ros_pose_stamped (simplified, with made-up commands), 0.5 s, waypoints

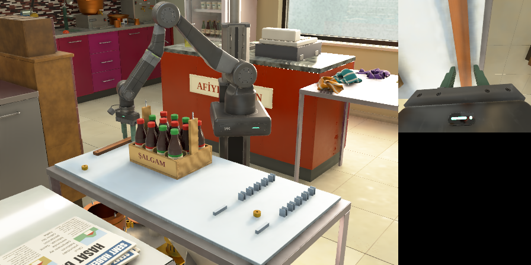R 132 -516 32, 0 0 -100, -63 -78 0, 43. Base. Camera 1999 -257 724, -94 3 -34, 4 100 -2
pose: {position: {x: 0.1317, y: -0.5163, z: 0.0319}, orientation: {x: -0.942, y: 0.335, z: -0.002, w: 0.000}}
gripper: {position: 0.0430}
base: {forward: 0.0000, left: 0.0000, turn_left: 0.000}

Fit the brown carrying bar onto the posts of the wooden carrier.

pose: {position: {x: 0.1318, y: -0.5161, z: 0.0249}, orientation: {x: -0.942, y: 0.335, z: -0.002, w: 0.000}}
gripper: {position: 0.0030}
base: {forward: 0.0001, left: 0.0001, turn_left: 0.000}
